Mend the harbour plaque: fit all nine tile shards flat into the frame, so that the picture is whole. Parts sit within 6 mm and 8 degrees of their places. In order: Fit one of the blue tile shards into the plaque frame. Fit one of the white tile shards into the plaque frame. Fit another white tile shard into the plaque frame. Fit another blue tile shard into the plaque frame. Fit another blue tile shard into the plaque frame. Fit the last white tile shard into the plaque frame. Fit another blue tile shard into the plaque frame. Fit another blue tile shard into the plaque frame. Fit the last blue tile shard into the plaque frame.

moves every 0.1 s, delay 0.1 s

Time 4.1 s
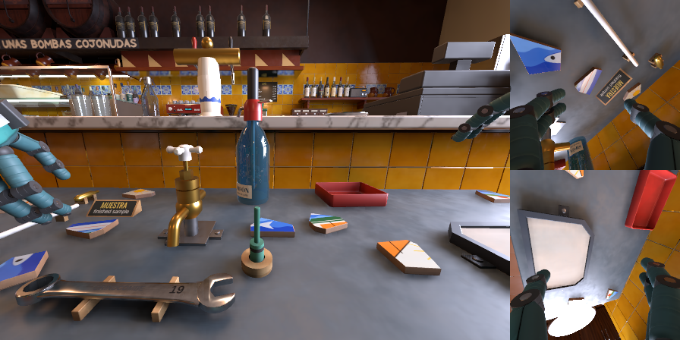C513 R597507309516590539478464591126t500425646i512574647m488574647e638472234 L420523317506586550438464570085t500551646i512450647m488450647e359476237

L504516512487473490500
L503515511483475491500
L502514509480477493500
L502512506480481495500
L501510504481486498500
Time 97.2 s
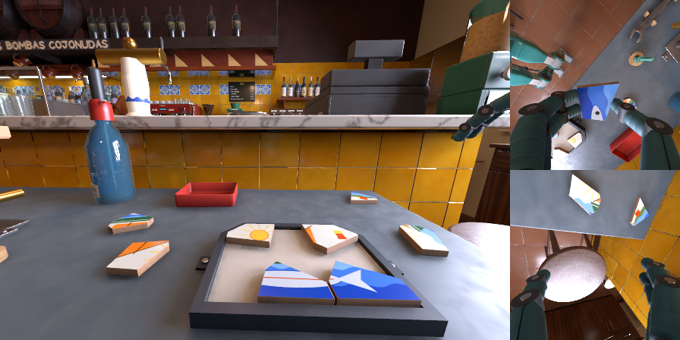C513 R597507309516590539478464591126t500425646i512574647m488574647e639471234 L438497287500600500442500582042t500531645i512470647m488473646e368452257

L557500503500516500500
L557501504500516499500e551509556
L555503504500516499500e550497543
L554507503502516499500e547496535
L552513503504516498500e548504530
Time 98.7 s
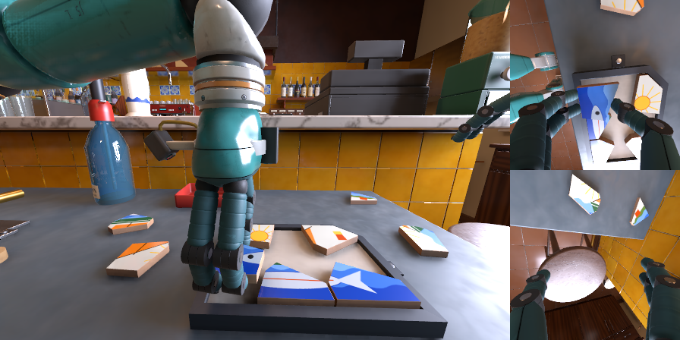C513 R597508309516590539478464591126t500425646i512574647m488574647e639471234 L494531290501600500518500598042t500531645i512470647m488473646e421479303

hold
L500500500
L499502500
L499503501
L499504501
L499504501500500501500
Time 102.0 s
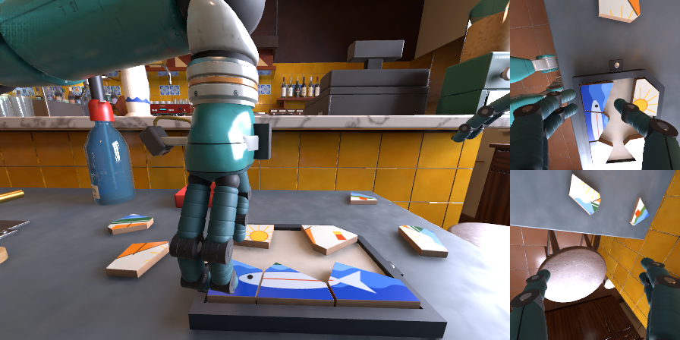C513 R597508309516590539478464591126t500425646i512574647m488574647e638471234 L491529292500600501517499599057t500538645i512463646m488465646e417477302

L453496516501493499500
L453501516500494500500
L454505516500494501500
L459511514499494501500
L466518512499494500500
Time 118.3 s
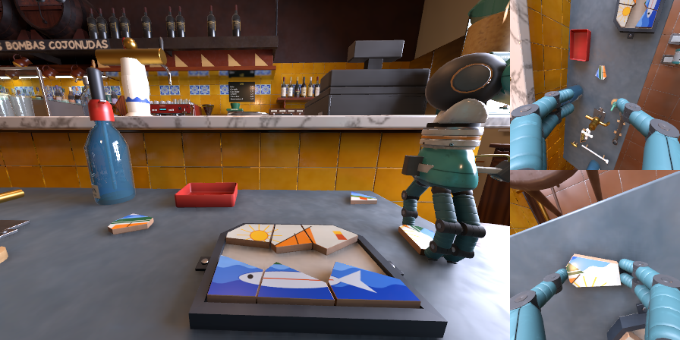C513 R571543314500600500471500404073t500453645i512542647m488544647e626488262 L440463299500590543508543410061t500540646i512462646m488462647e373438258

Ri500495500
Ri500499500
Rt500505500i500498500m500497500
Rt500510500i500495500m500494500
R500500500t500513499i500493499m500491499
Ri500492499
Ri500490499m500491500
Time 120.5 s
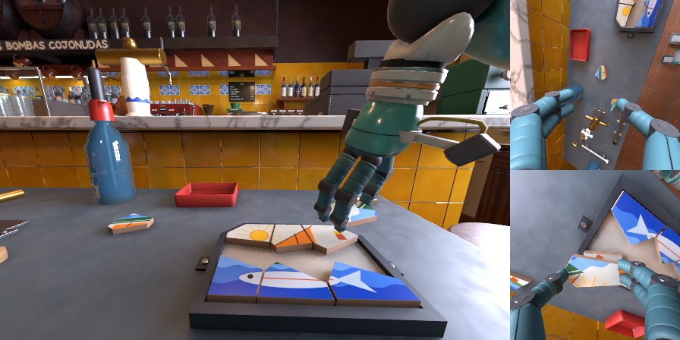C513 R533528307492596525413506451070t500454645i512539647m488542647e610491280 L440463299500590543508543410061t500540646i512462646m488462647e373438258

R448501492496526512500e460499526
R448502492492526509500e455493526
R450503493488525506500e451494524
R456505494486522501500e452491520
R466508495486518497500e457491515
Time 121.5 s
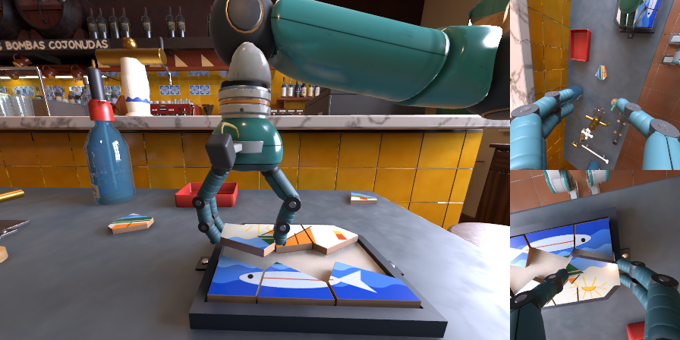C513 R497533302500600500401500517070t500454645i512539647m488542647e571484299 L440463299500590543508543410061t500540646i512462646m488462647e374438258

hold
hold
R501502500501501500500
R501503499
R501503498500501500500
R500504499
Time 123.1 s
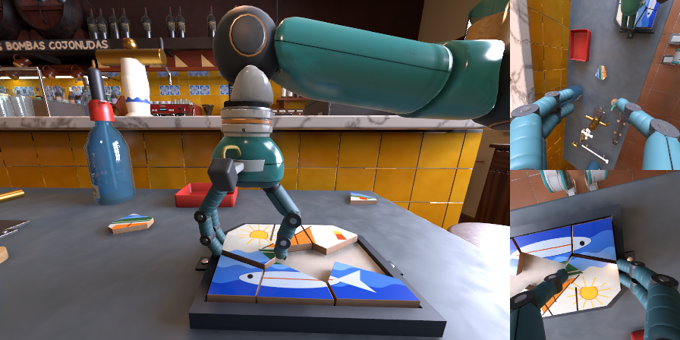C513 R497538302499600500402499518070t500453645i512538646m488542647e572487299 L440463299500590543508543410061t500540646i512462646m488462647e373438258

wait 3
Rt500506500i500496500m500496500
Rt500499500i500499500m500499500
Rt500498500i500502500m500502500
Rt500497500i500503500m500503500
Rt500498500i500504500m500504500
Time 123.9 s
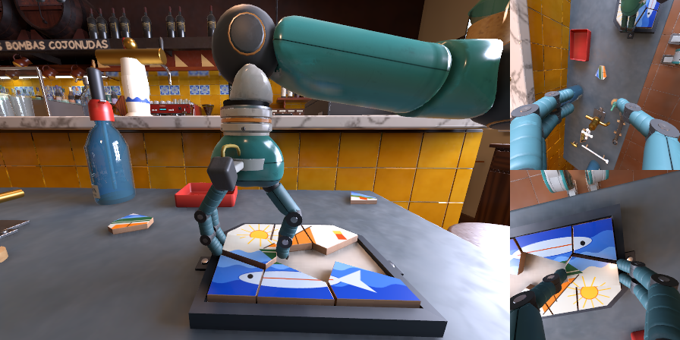C513 R497538302500600500402500518073t500451645i512539647m488543647e572487299 L440463299500590543508543410061t500540646i512462646m488462647e373438258

hold
Rt500501500i500503500
hold
Ri500502500
Ri500501500
hold
Ri500499500
hold
R501493500
R502481500501501501500
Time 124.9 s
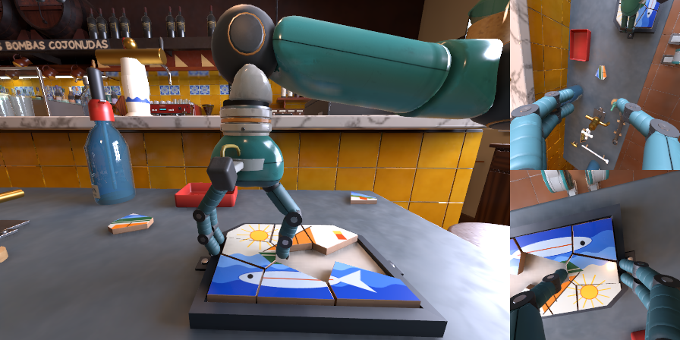C513 R497538302500600500402500518076t500451645i512543647m488546647e572487299 L440463299500590543508543410061t500540646i512462646m488462647e373438258

R510476507504502503500t500503500m500499499
R525481518509503505500t500507500i500497500m500496500
R538488526513504507500t500503500i500501500m500499500
R543493529514505507500t500505500i500498500m500497500
R543496529515505506500t500499500i500502500m500501500
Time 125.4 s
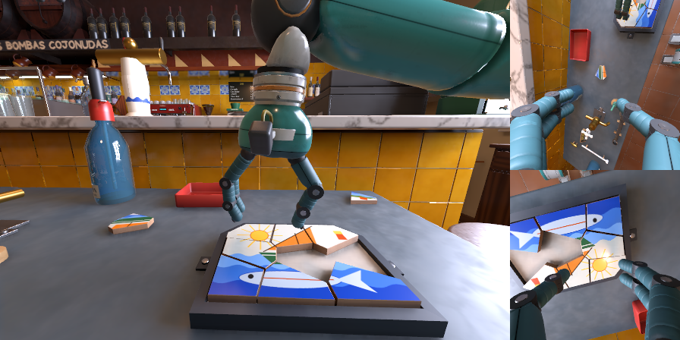C513 R507529309493599513403490522070t500455645i512541647m488544647e585482296 L440463299500590543508543410061t500540646i512462646m488462647e373438258

R542498530517505504500i500502500m500500499
R542500530515505502500t500499500m500501500
R542500531510506500500
R542500531505506498500
R542500531503506497500
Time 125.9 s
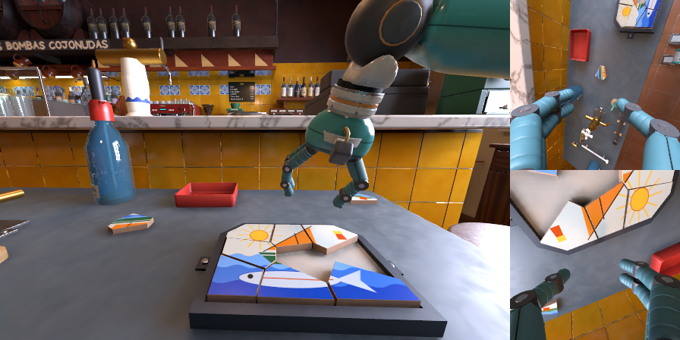C513 R530528325490592538406478527071t500455645i512543647m488544646e608481284 L440463299500590543508543410061t500540646i512462646m488462647e373438258

R542500531502506497500
R542500532502505498500e515491487
R542501532500505498500e511491490
R542501531497506498500
R541503531492506498500
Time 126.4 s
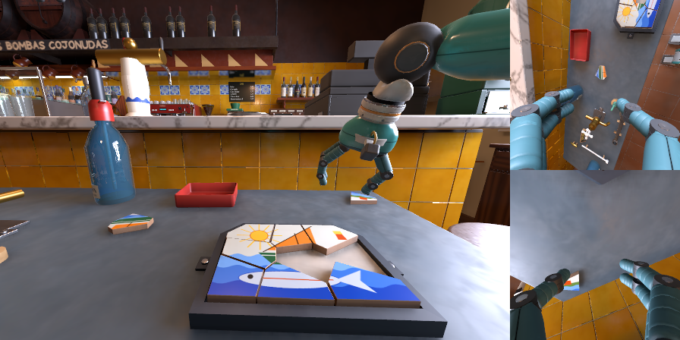C513 R553528342498591541408481536072t500455645i512543647m488544647e616477277 L440463299500590543508543410061t500540646i512462646m488462647e373438258

R541506533487505498500
R537511531483504500500
R531515526482504501500
R521517517483504501500
R511517509484503501500
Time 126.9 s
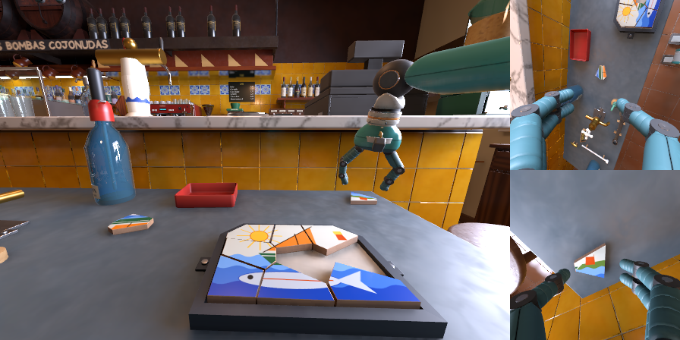C513 R573533358501598517412493547072t500455645i512543647m488544647e610477283 L440463299500590543508543410061t500540646i512462646m488462647e373438258

R504512503488501501500
R501506501
hold
hold
hold
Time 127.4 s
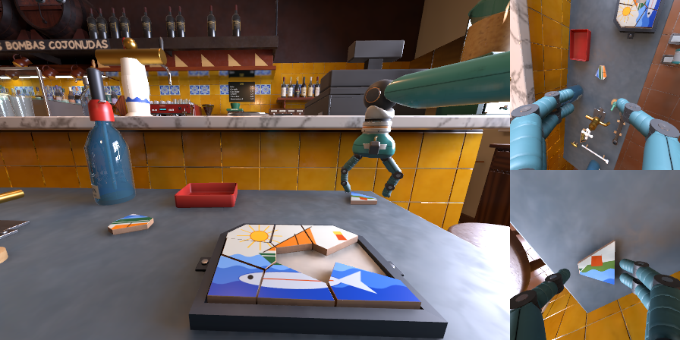C513 R576538359500600500413499549072t500455645i512543647m488544647e601479289 L440463299500590543508543410061t500540646i512462646m488462647e373438258

R499501500
R498503500
R497504501
R497505501
R498505501
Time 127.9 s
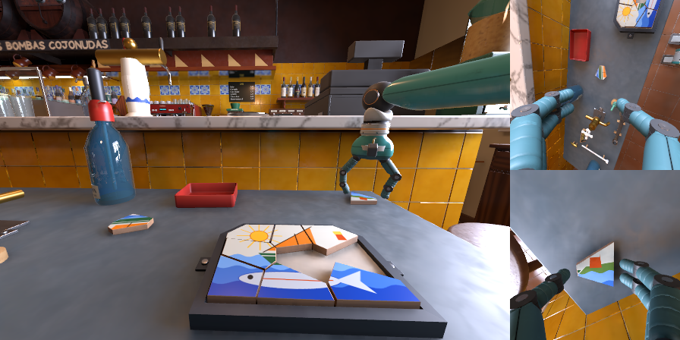C513 R575539360500600501413500549072t500455645i512543647m488544647e601480289 L440463299500590543508543410061t500540646i512462646m488462647e373438258

R500505500
R500505500499500500500
R500506500
R500506500
R500506500
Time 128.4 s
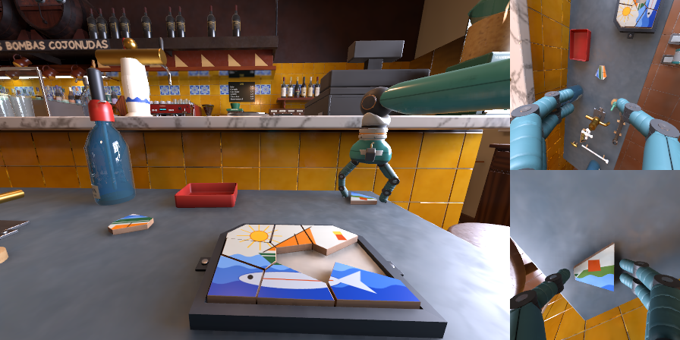C513 R575542360500600500413500549072t500455645i512543647m488544647e600481289 L440463299500590543508543410061t500540646i512462646m488462647e373438258

R500505500
R500505500
R500505500
R500500500
hold
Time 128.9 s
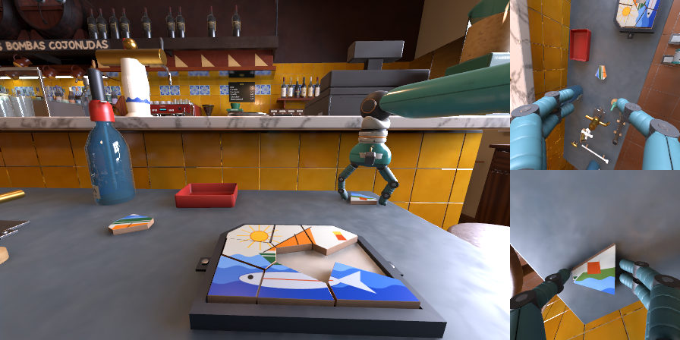C513 R575544360500600500413500549071t500455645i512543646m488544647e599482290 L440463299500590543508543410061t500540646i512462646m488462647e373438258

Rm500499500
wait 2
Ri500501500
Rt500505500i500496500m500496500
Ri500495500m500495500
Rt500505500m500495500
Rt500505500i500495500m500495500
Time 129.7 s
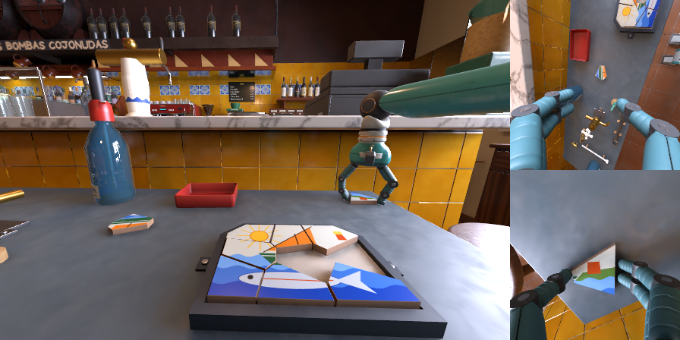C513 R575543360500600500413500549065t500459645i512541646m488541647e599482289 L440463299500590543508543410061t500540646i512462646m488462647e373438258

Rt500505500i500495500m500495500
Rt500505500i500495500m500495500
Rt500499500i500495500m500499500
Rt500502500i500499500m500499500
Rt500506500i500497500m500496500
Rt500511498i500494499m500493499
Rt500511498i500493499m500492499
R500500500t500511498i500492499m500491499
Ri500491499
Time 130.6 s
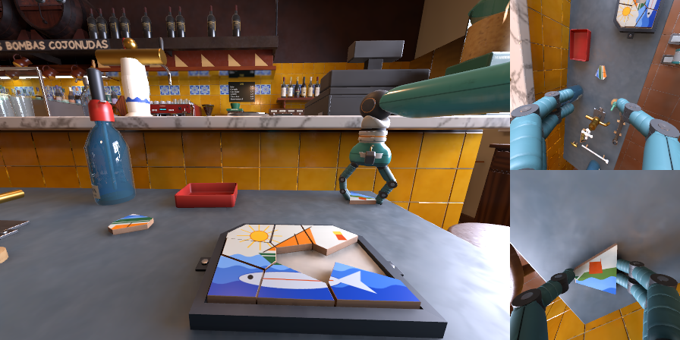C513 R575543360500600500413500549056t500464645i512537646m488537647e599482289 L440463299500590543508543410061t500540646i512462646m488462647e373438258

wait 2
R500491499
R500483499501501499500
R500481499506504499500
R500485498511507499500
R501487495515512500500
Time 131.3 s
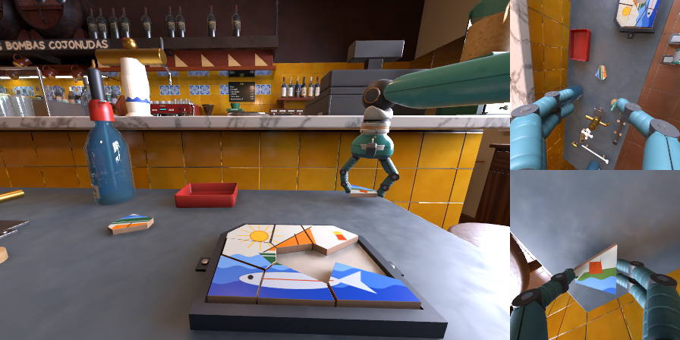C513 R575537359501600506415498553056t500464645i512537646m488537647e602480288 L440463299500590543508543410061t500540646i512462646m488462647e373438258

R500488491518516501500
R500488486519520503500
R500488482519524506500
R500490479516527509500
R500492477512528511500
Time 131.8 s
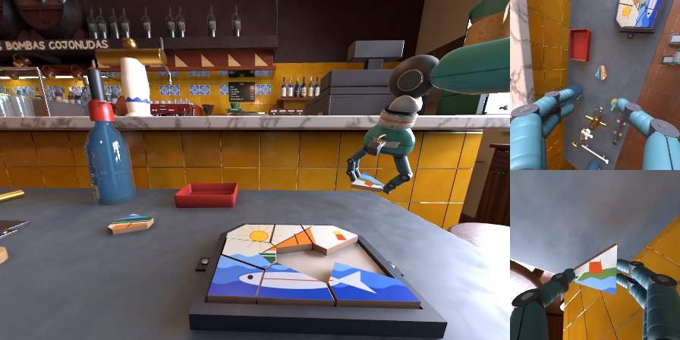C513 R575531353505593537439473575056t500464645i512537646m488537647e618478275 L440463299500590543508543410061t500540646i512462646m488462647e373438258

R501494475507529512500e515494482
R501495475502530514500e511494486
R501496475498530514500
R502497476497529514500
R502498477498527513500
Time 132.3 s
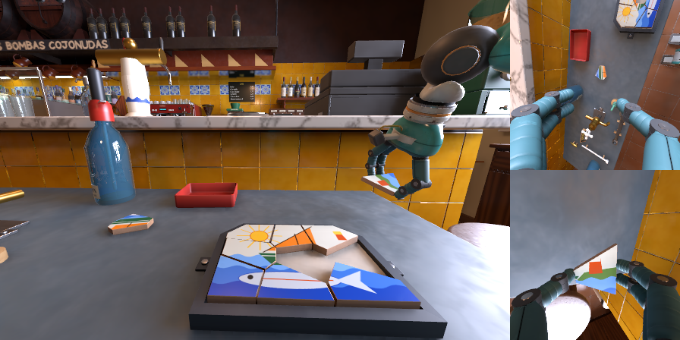C513 R575528340507591541494460591056t500464645i512537646m488537647e625477266 L440463299500590543508543410061t500540646i512462646m488462647e373438258

R501499479500525511500
R500499482502521509500
R500499486503516507500
R500500492502509504500
hold
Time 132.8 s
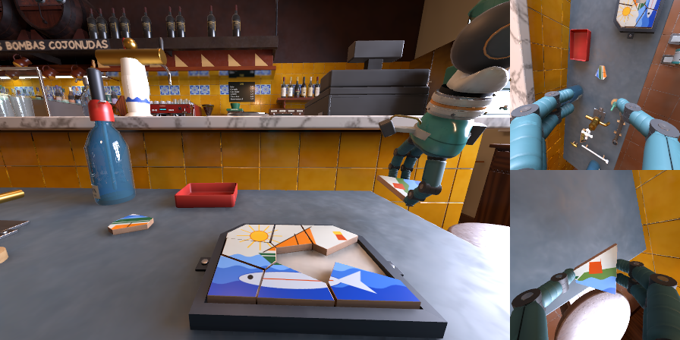C513 R576527331507591540535460584056t500464645i512537646m488537647e629476259 L440463299500590543508543410061t500540646i512462646m488462647e373438258

R500500501
hold
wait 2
B500501500
B499505500
B497511500
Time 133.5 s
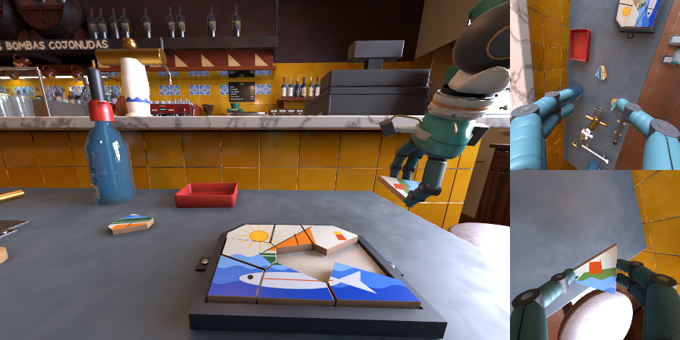C513 R576527331507591540536460584056t500464645i512537646m488537647e629476259 L440463299500590543508543410061t500540646i512462646m488462647e373438258

B496517499
B495522499
B494527499
B493531499
B492533499
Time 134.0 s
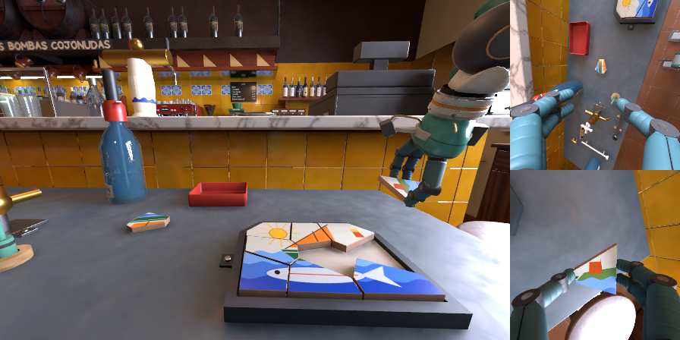C513 R576527331506591540536460584056t500464645i512537646m488537647e629476259 L440463299500590543508543410061t500540646i512462646m488462647e373438258

B492535499
B492536499
B492536499
B492535499
B492533499
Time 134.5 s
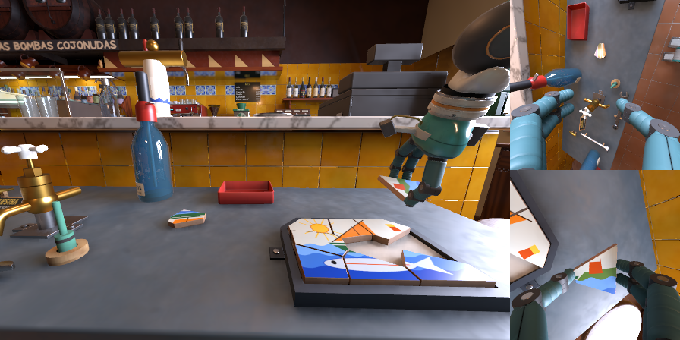C513 R576527331507591540536460584056t500464645i512537646m488537647e629476259 L440463299500590543508543410061t500540646i512462646m488462647e373438258

B493530499
B494527500
R501500500 B495522500
B496517499
B497512499
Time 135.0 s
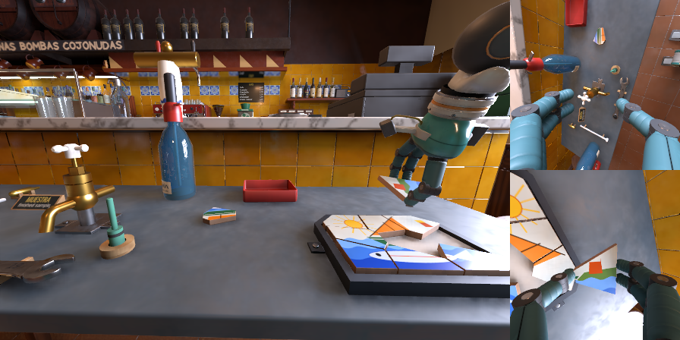C513 R576527331507591540536460584056t500464645i512537646m488537647e630476259 L440463299500590543508543410061t500540646i512462646m488462647e374438258

hold
hold
hold
hold
hold
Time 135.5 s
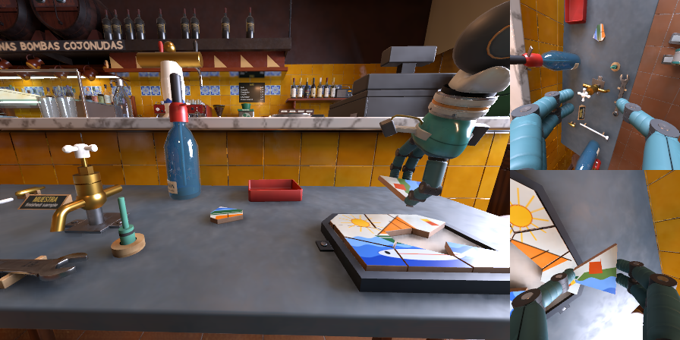C513 R576527330507591540536460584056t500464645i512537646m488537647e629476259 L440463299500590543508543410061t500540646i512462646m488462647e373438258

R499499499500501500500
R501500495499506503500
R502501490498513506500
R503501486498519508500
R502501483499522510500
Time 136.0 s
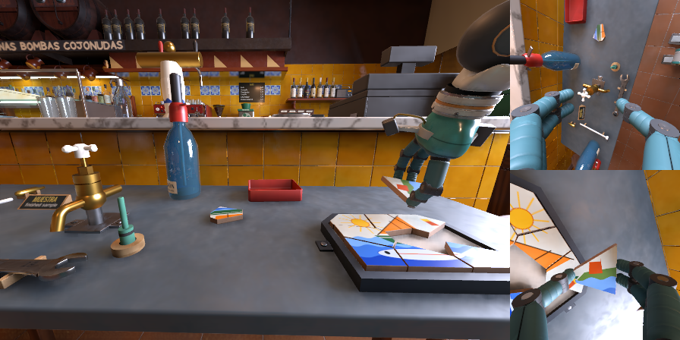C513 R576527328507592538546463581056t500464645i512537646m488537647e630476258 L440463299500590543508543410061t500540646i512462646m488462647e373438258

R502502480501525511500
R503502478502528511500
R503503479499529510500
R503503480494528511500
R503504482490527511500
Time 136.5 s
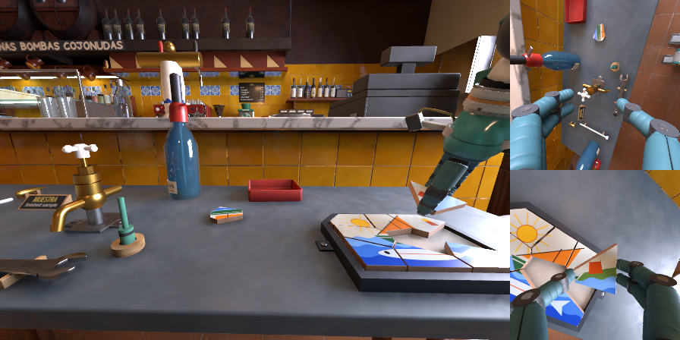C513 R578528318507593535584475549056t500464645i512537646m488537647e633474252 L440463299500590543508543410061t500540646i512462646m488462647e373438258

R503505484486526510500
R502507488485523508500e498502506
R502508491486520506500
R501509495487517504500
R500508499489513503500
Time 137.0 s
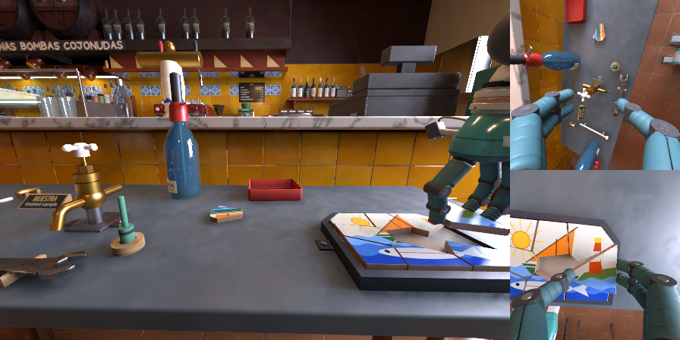C513 R579531309503599510600496509056t500464645i512537646m488537647e633474253 L440462299500590543508543410061t500540646i512462646m488462647e373438258

R500505501494507502500
R500501501498502501500
hold
R500500500
hold
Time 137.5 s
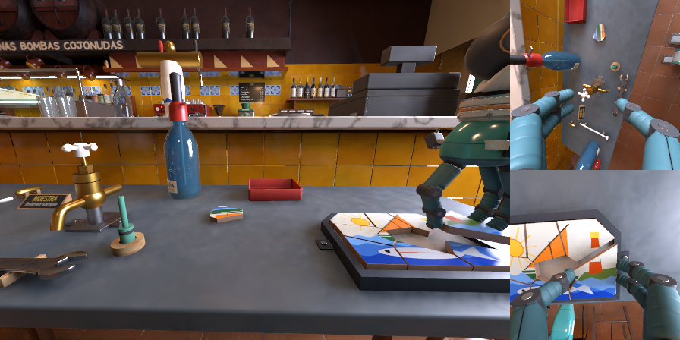C513 R579533309500600500600500497056t500464645i512537646m488537647e631477256 L440462299500590543508543410061t500540646i512462646m488462647e374438258

hold
R501500500
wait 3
R500501501
R500503502
R500504502500499500500
